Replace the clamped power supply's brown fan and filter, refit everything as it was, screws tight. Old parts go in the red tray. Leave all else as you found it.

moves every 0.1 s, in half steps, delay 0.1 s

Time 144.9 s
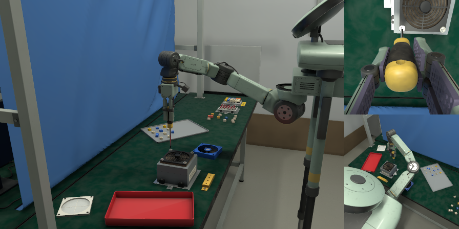C518 R496609582500600500447500415030e561574639

R501498497498618501500
R500500500498620501500e516468497
R499500498500622500500
R499498498500622500500e503490497
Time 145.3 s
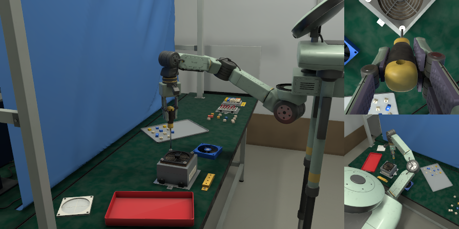C518 R496609582500600500401500487030e564567638

R499498498500620500500
R498500501500618500500e498504501
R499498498500620500500
R499500498500622500500e496510501
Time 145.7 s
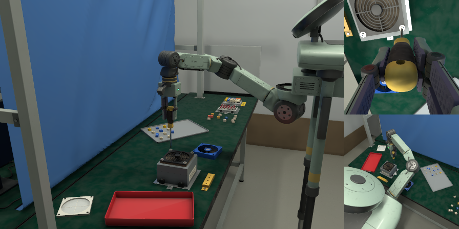C518 R496609582500600500428500569030e564567638

R498500501500618500500
R498502501500618500500e498504501
R498498501500622500500e498502501
R500498500500620500500e500498500
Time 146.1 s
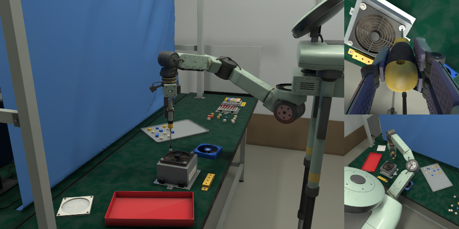C518 R495609582500600500509500600030e563568638

R499500503500618500500e500500500
R499500503500620500500
R499500503500618500500e500502500
R500498500500612500500e497502499
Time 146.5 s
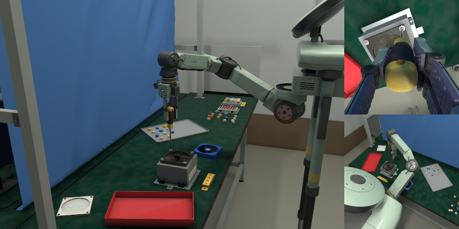C518 R495609582500600500582500557030e563567638

R500506500500570500500
R500510500500518500500
R502510499500456500500
R499504498500406500500
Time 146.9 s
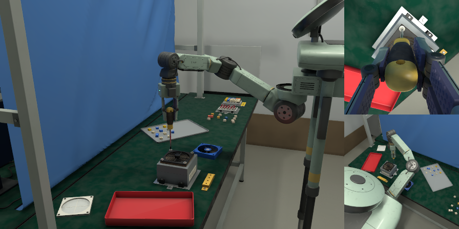C518 R495610582500600500591500541030e563568638

R499504498500382500500
R499504498500380500500
R502504499500378500500e493520504
R502504499500378500500
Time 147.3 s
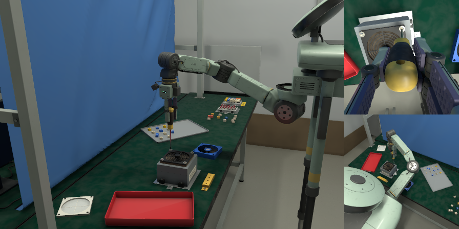C518 R495610582499600500527500596030e561573639

R502504499499378498500
R500504500499380498500
R500504500499378498500
R503504501500378500500e497510503
